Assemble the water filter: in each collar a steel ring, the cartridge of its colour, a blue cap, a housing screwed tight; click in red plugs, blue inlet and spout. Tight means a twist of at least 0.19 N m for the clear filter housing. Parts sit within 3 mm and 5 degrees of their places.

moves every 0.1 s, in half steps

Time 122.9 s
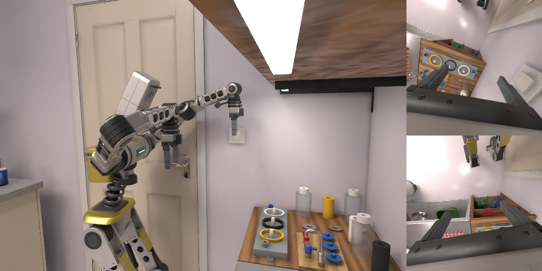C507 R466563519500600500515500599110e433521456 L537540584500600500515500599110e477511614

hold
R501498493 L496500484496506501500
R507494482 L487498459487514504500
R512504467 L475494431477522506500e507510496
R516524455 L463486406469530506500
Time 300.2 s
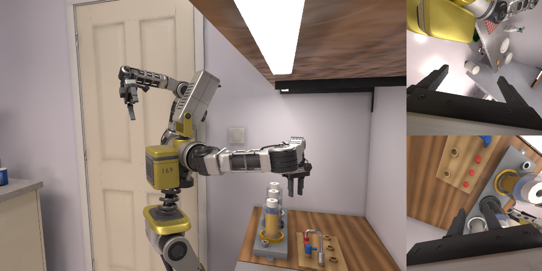C507 R596602526499600500409499459040e562547463 L426508539529576442530435430110e472484603

R545588471500504497500
R532596481500504497500
R522596488e507526507
R511580494500504500500e509516511
R504560499
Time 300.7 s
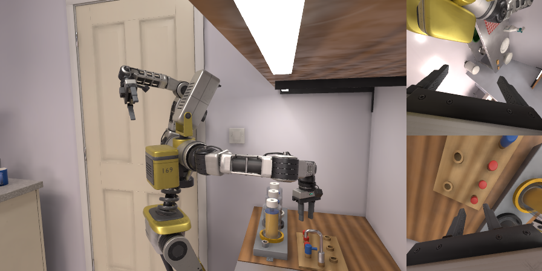C507 R604626522500600500407500462040e564554465 L426508539529576442531435430110e472483603

R501534499
hold
hold
hold
hold
R499520501
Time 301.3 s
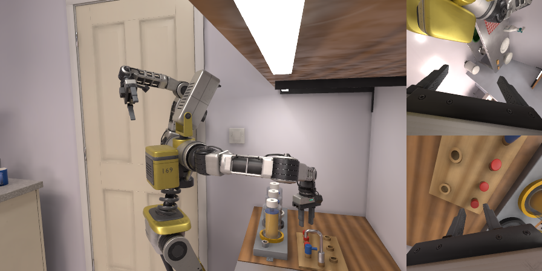C507 R605630521500600500407500463040e564555465 L426508539529576442530435430110e472484603

R499540501
R500546500
R501538499
R500522500
R500508500
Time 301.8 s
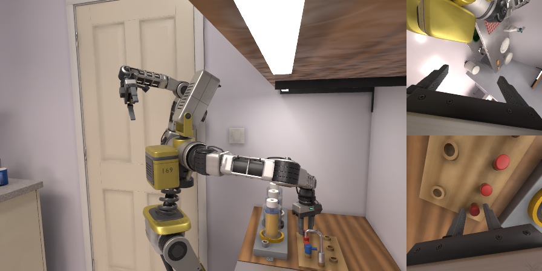C507 R605639521500600500407500463040e565559467 L426508539529576442530435430110e472484603

hold
R500500500500500500470
hold
hold
hold
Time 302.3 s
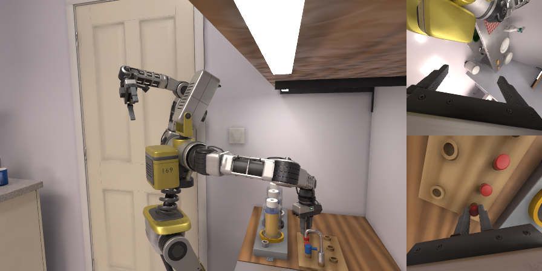C507 R605640522500600500407500463020e565559467 L426508539529576442530435430110e472484603

hold
hold
R499474501
R497448506500496500500
R489424523500488500500
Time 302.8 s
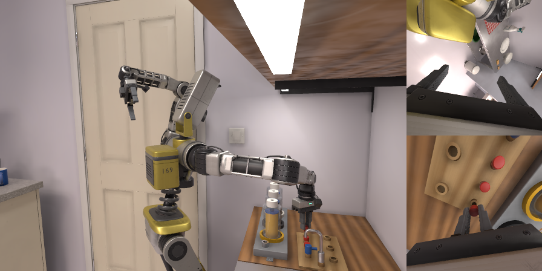C507 R604633523500600500408500461019e565557466 L426508539529576442530435430110e472484603

R481414543500480500500
R474410558500474500500
R470414565500470500500
R467416568500466500500e519464538
R468418570499462501500e520462545
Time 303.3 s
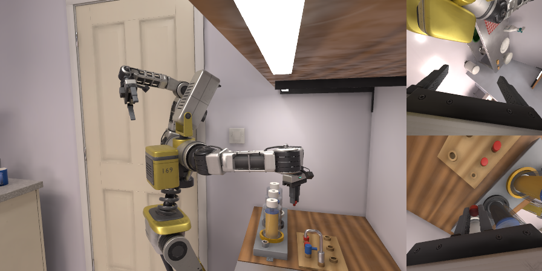C507 R597611537501600500420501440019e567549471 L426508539529576442530435430110e472483603

R468420573499462501500e520464551
R467424574500464500500e518462554
R464426577500466500500
R464432577501468501500
R468450573501476501500
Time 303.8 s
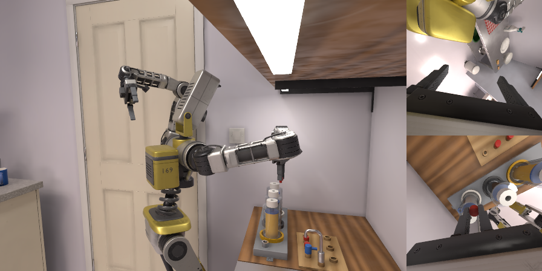C507 R587590558500600500446500416019e571539486 L426508539529576442530435430110e472484603

R474474561500482500500
R481506543500488500500
R489526526500492500500
R496524510
R497510503
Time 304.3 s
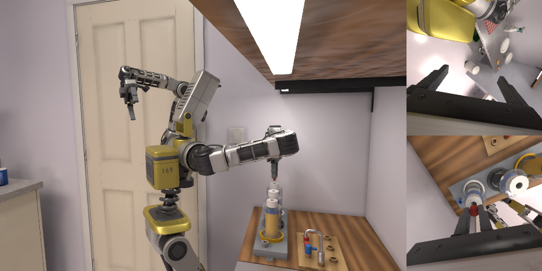C507 R583591567500600499453500412019e573538495 L426508539529576442530435430110e472484603

hold
hold
R503512500
R503524500
R501528499
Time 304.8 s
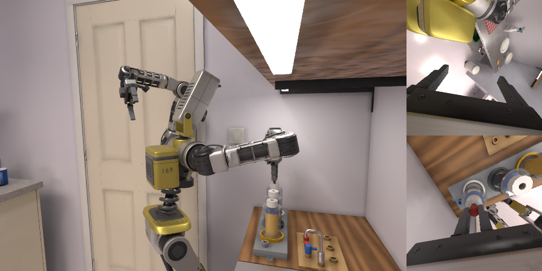C507 R583594567500600500453500412019e573540495 L426508539529576442530435430110e472484603

R500524500
R500520500
R500518500
R500518500
R499522499
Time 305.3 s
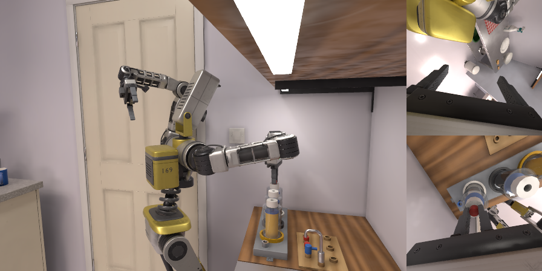C507 R583598567501600500452500412020e574541495 L425508539529576442530435430110e472483603

R499524499
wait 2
R499516499
R499508499
R499502499
R497498500501500501500
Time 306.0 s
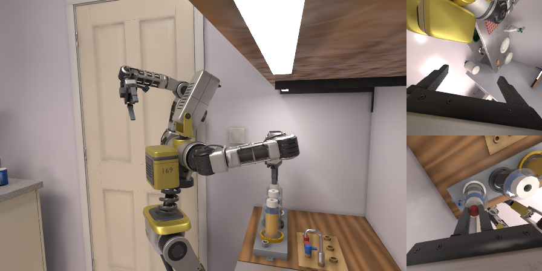C507 R583598567501600500452500412020e574542495 L426508539529576442531435430110e472484603

R497496500
hold
hold
R500500500500500500500
hold
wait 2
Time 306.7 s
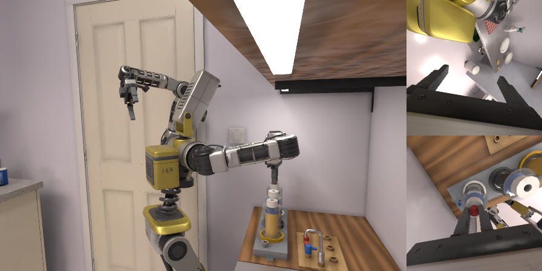C507 R583598567501600500452500412020e574542495 L426508539529576442530435430110e472483603

R499500499500500500513
hold
R500500500
hold
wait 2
R500476497500496500500
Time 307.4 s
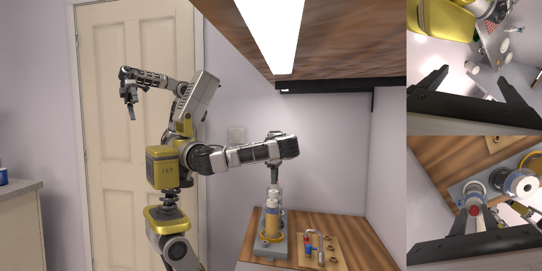C507 R583598567501600500452500412033e574542495 L426508539529576442530435430110e472484603

R500454492499494501500
R504456470500488500500
R509474448500482500507
R515498422500472500500
R517518405500464500500
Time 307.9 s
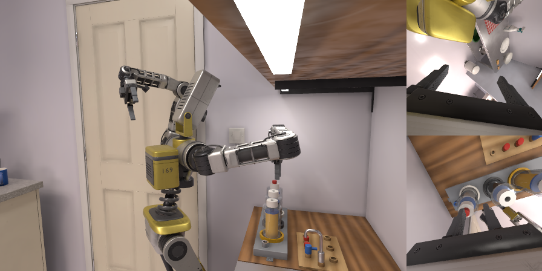C507 R585590556500600500466500406040e571540485 L426508539529576442530435430110e472484603

R518534398499456501500
R518542398499450501500
R517546399500446500500
R519550401500444500500
R517552402499444499500
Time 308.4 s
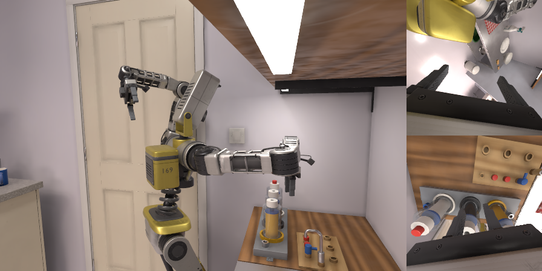C507 R590600532500600501506501400040e562549463 L426508539529576442530435430110e472484603

R519556404499446499500
R517560408500448500500
R516564409500450500500
R514570416500454500500
R515576428499460499500
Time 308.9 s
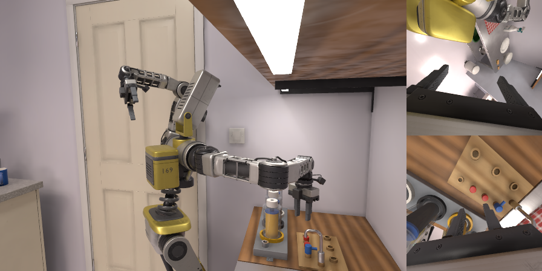C507 R596618505500600501554501416040e550556449 L426508539529576442530435430110e472484603

R509572453499472499500
R505560474500482500500
R503534489500490500500
R500512497
hold
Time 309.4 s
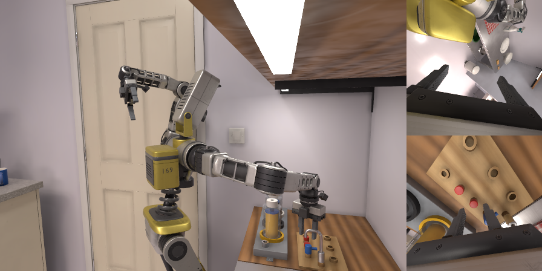C507 R597630498500600500567500426040e548558447 L426508539529576442530435430110e472484603

hold
hold
hold
R501498501
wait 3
R499522501
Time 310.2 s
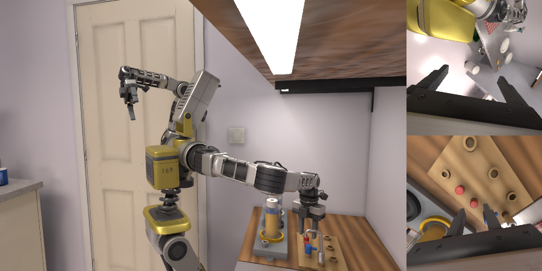C507 R597630498500600500567500426040e548558448 L426508539529576442530435430110e472484603

R499542501e511500506
R499546501
R500536500
R499524499
hold
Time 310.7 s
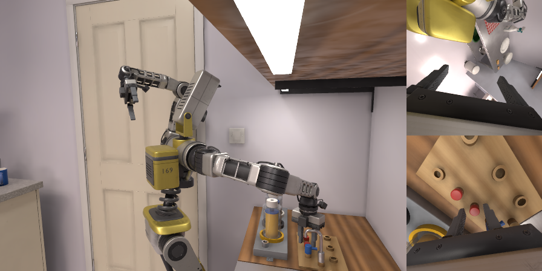C507 R597640498500600500567500426040e550559449 L426508539529576442530435430110e472484603

hold
R500498500500502500470
hold
R500500500500500500500
hold
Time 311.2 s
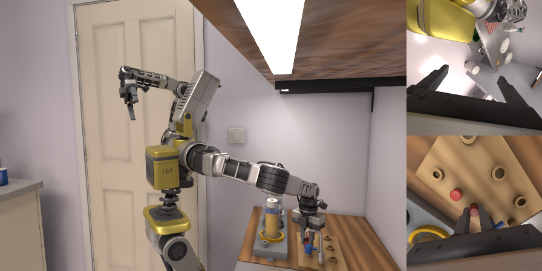C507 R597640498500600500566500425020e550559449 L426508539529576442530435430110e472484603

hold
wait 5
R499478501
R497450506
R489426520
R481414537
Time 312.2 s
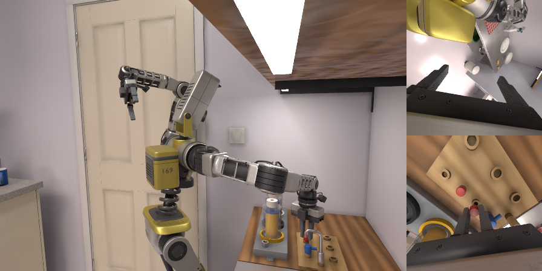C507 R596633499500600500566500425020e549557448 L426508539529576442530435430110e472484603

R472410551
R470412560
R467416563
R467420565
R466420567e530468529
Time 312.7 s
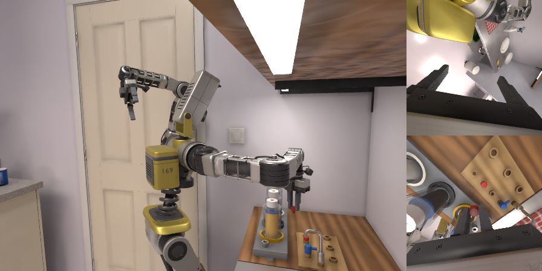C507 R588609513500600500566500425020e553553452 L426508539529576442530435430110e472484603

R464422568
R464426571
R463434573
R466450567
R471472556
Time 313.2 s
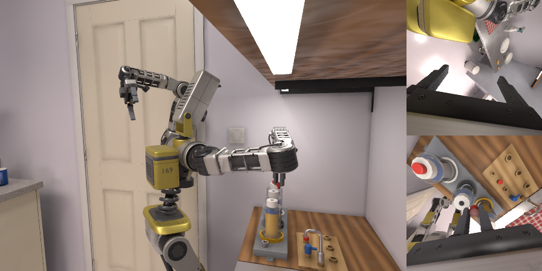C507 R578590532500600500566500425020e562544464 L426508539529576442531435430110e472484603

R481504540
R489528523
R494526509
hold
hold
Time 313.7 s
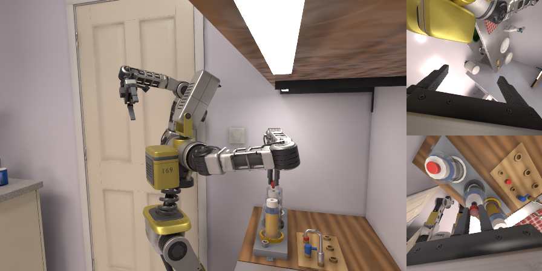C507 R574592539500600500566500425020e565544468 L426508539529576442530435430110e472484603

hold
R501512501
R501524501
R501528501
R501524501
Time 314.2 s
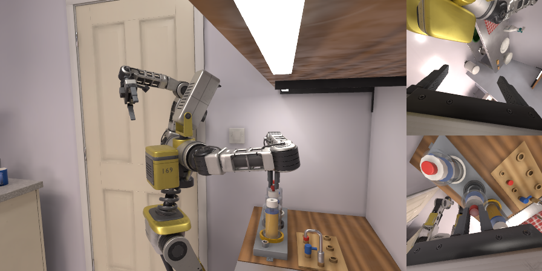C507 R575596539500600500566500425020e565546468 L426508539529576442530435430110e472484603

R500520500
R500518500
R500520500
R500524500
R500526500
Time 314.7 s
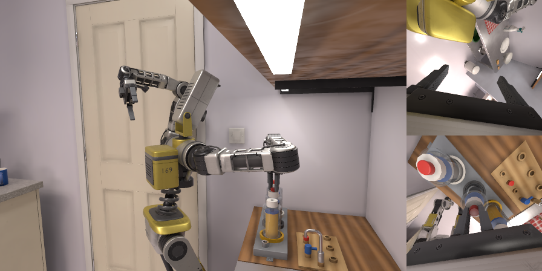C507 R575598539501600500566500425020e565547468 L425508539529576442530435430110e472483603

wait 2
R500516500
R500508500e499494499
R500502500
R500498500
R500496500
hold
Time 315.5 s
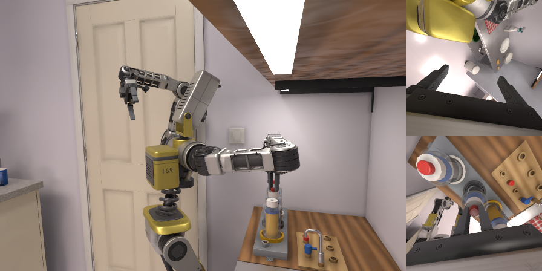C507 R575598539500600500566500425020e565546468 L426508539529576442530435430110e472484603

hold
R500500500
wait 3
R500500500500500500513
hold
hold
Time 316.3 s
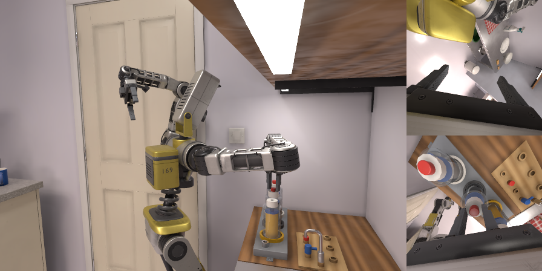C507 R575598539500600501566501425033e565546467 L426508539529576442530435430110e472484603

hold
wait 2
R501476499
R503454497
R511452486
R521466473499500499507
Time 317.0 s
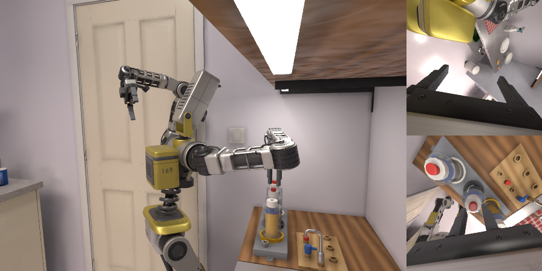C507 R576590538500600500566500425033e564544467 L426508539529576442530435430110e472484603

R538490456
R549514444
R554536436
R557548433
R553560434
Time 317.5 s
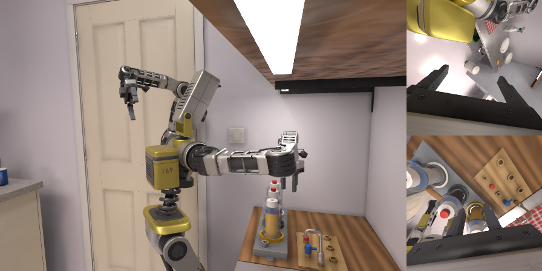C507 R589595524500600500566500425040e559548458 L426508539529576442530435430110e472484603

R549570441
R543580450
R535588459
R525592469e496518496
R518594479500500500500e503514503
